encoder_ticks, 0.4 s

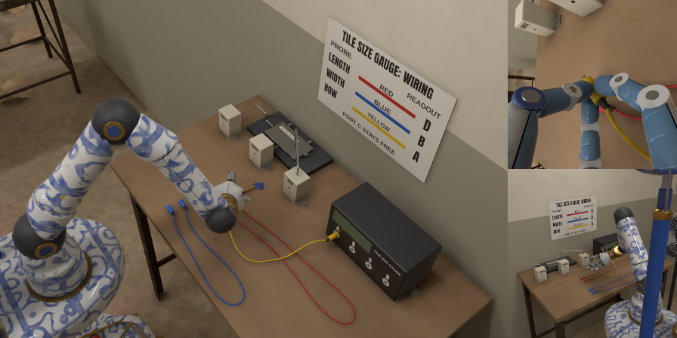R joints 7 36 -29 117 -90 -70 -144, 552 -53 85, 57 62 -54, -38 -39 -84, 7, tips 0 -9 144, 12 4 146, -13 5 146. Torso joints 497. Base. Camera 25 -820 1166, 42 53 -73, 80 -61 1
2127,2456,1721,3379,1022,1248,414,7,0,-9,144,12,4,146,-13,5,146,497,0,0,2048

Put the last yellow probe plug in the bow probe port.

2103,2414,1722,3465,1204,1363,405,0,0,-7,143,2,3,141,-2,2,141,497,0,0,2048
